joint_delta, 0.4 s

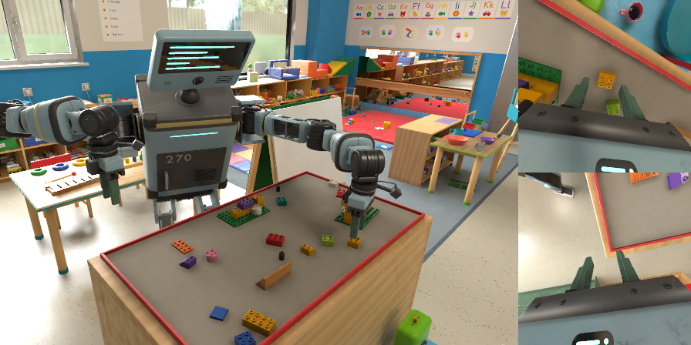R joints 151 58 -105 114 -71 94 -58, 449 -289 168, 1 0 -100, 92 39 0, 42. L joints 121 32 -86 45 88 -93 -129, 676 357 61, 0 0 -100, 60 -80 0, 54. Torso joints 366. Base. Camera 1383 -243 598, -85 35 -38, 37 93 2

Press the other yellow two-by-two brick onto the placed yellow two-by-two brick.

R500500500499500500500500 L490500501502496512495500 B500500500
